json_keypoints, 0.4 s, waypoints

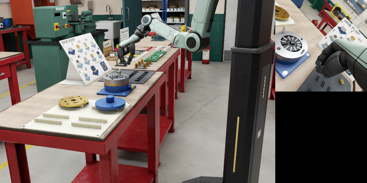R 589 26 131, 5 1 -100, 81 58 5, 0, tips 19 45 148, 31 64 150, 8 64 150, -13 51 68. Base. Camera -507 1352 490, 58 -76 -30, -80 -60 -2
{"arm": {"points": [582.5, 24.1, 250.7, 580.5, 19.7, 130.4, 596.8, 31.3, 131.3], "thumb": [19.2, 45.4, 148.4], "index": [31.1, 63.8, 149.9], "middle": [7.9, 64.1, 149.7], "ring": [-13.4, 50.8, 68.1]}, "base": [0.0, 0.0, 0.000]}

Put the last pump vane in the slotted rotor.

{"arm": {"points": [540.0, 115.7, 264.0, 539.1, 111.9, 143.6, 543.4, 131.3, 144.6], "thumb": [20.5, 56.9, 144.6], "index": [29.3, 57.1, 147.3], "middle": [7.1, 58.4, 147.1], "ring": [-13.4, 50.9, 68.0]}}
